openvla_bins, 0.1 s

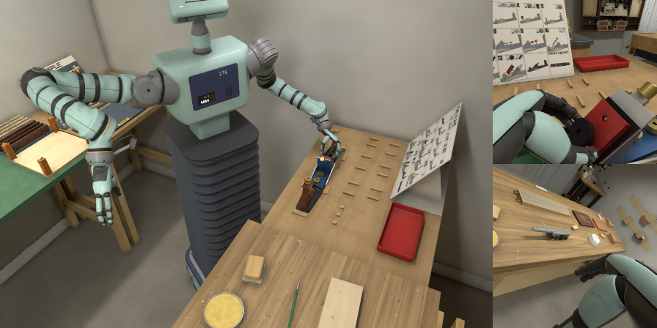R -335 108 936, 5 77 63, 2 63 -78, 81, tips 13 -10 103, 18 89 104, 3 90 105. L 354 -39 1615, -30 95 -1, -90 -28 34, 33, tips 15 -17 104, 20 -63 105, 5 -61 105. Base. Camera 1081, -5 -77 -63

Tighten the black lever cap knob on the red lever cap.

128 128 128 128 128 128 255 128 128 128 128 128 128 128 128 128 128 128 128 137 96 128 106 126 124 128 128 130 129 128 131 128 128 128 128
